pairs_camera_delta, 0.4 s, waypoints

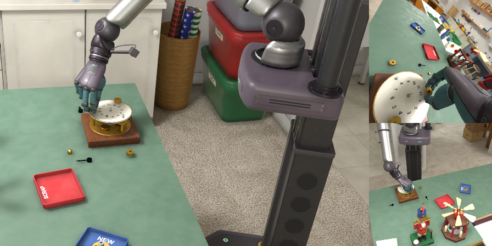R -276 -50 1661, -11 84 54, -30 48 -82, 14, tips 14 31 124, 23 59 126, 6 61 125, -10 43 56, -22 42 51. Base. Camera 977, 11 -84 -54

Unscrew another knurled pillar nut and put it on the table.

position x=+0 y=-3 z=-1 rotation rx=+2.4 ry=-16.3 rz=-10.9 grip=-13 thumb thumb_x=+2 thumb_y=+17 thumb_z=-5 index index_x=-1 index_y=-9 index_z=-3 middle middle_x=+0 middle_y=-8 middle_z=-4 ring ring_x=+0 ring_y=+0 ring_z=+0 little little_x=+1 little_y=+0 little_z=+0 | base forward=+0 left=+0 turn_left=+0.0
